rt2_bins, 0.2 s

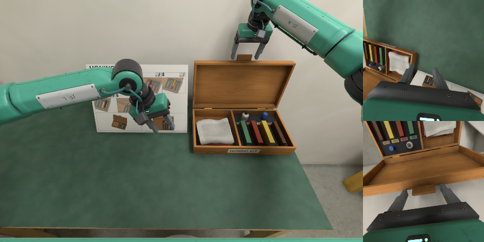R 793 -259 1090, 17 1 -99, 0 100 0, 87. L 492 59 995, -1 -35 -94, 0 94 -35, 49. Base. Head 0 48. Camera 135 0 1435, 66 0 -75, 0 -100 0

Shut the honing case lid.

0 128 128 128 128 128 128 126 128 128 128 128 128 128 140 128 128 128 128 128
